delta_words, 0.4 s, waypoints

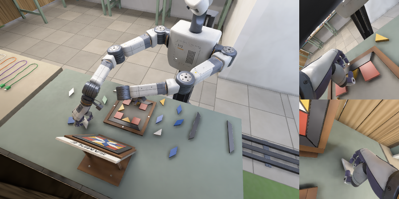R -349 773 438, 0 100 0, -74 0 -67, 14, tips 17 26 107, 17 67 108, 6 44 69, -10 40 61, -21 40 55. L -58 759 608, 5 100 8, -34 9 -94, 18, tips 16 -24 107, 17 -70 108, 6 -43 74, -10 -40 65, -22 -39 58. Base. Camera 786, 2 78 63, 100 -3 0

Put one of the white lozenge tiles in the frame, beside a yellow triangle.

R right 35 up 34 away 18 ccw 4 close 14t500506498i501493498m500500495r500501496l500500497 L right 39 up 21 near 30 tipnear 1 ccw 16 open 1t500500500i500500500m500500500r500500500l501500502
